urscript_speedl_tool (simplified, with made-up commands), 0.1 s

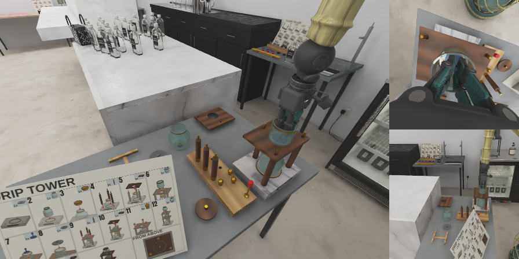R 296 377 464, 0 100 1, -83 1 -55, 7. Camera 1382, 0 64 77, 100 0 0

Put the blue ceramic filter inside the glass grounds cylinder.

speedl(in_tool([-0.001, -0.003, 0.025, 0.00, 0.00, 0.00]), a=5)
rq_move(255)
